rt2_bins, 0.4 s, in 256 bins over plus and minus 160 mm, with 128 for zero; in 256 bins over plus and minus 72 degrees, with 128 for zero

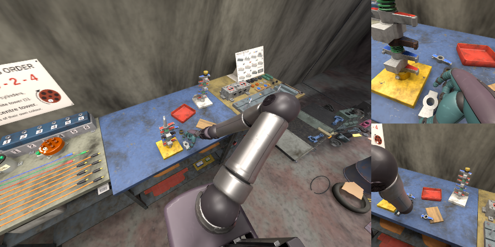R 473 -44 897, -9 49 -86, 98 18 0, 48, tips 15 4 125, 15 90 125, 7 44 74, -10 40 65, -21 39 60. Base. Head -19 48. Camera 16 125 1638, 63 -22 -75, -33 -94 0

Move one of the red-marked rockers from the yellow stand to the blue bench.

0 153 137 191 128 128 142 181 128 135 128 128 121 128 128 128 128 128 128 128 128 128 128 128 128 128 128 128
